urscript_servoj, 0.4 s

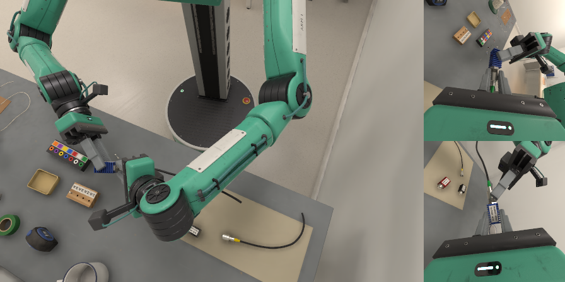R joints 42 36 -50 112 -143 37 -57, 656 -45 242, 68 67 -31, 39 4 92, 24. L joints 60 14 -43 65 102 -95 158, 661 7 247, -36 -76 -55, -75 -11 65, 17. Torso joints 712. Base. Camera 769 273 766, -38 -15 -91, -22 97 -7
servoj([0.7253, 0.6259, -0.8800, 1.9476, -2.4957, 0.6538, -0.9950]) # right
rq_move(199) # right
servoj([1.0522, 0.2512, -0.7485, 1.1313, 1.7838, -1.6542, 2.7567]) # left
rq_move(215) # left
set_torso([0.712])
set_base([0.000, 0.000, 0.0000])

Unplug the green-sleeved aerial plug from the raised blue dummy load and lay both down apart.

servoj([0.6013, 0.5820, -0.8112, 1.9372, -2.6733, 0.4901, -1.0658]) # right
rq_move(255) # right
servoj([1.0625, 0.2030, -0.7461, 0.9626, 1.9329, -1.7450, 2.8485]) # left
rq_move(255) # left
set_base([0.000, 0.000, -0.0002])
